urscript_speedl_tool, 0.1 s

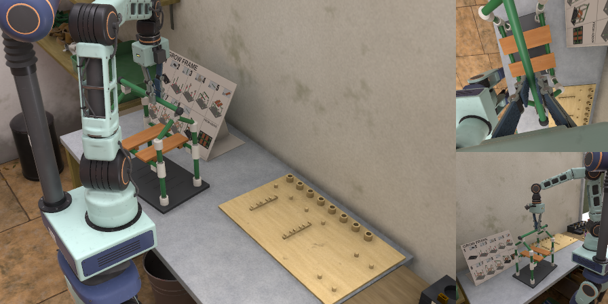R -235 817 1534, 0 100 0, 71 0 71, 15. Base. Camera 2012, -1 56 83, 100 1 0

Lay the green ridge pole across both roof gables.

speedl(in_tool([0.007, 0.001, 0.055, 0.00, 0.00, 0.00]), a=5)
rq_move(255)
set_base([0.000, 0.000, 0.00])
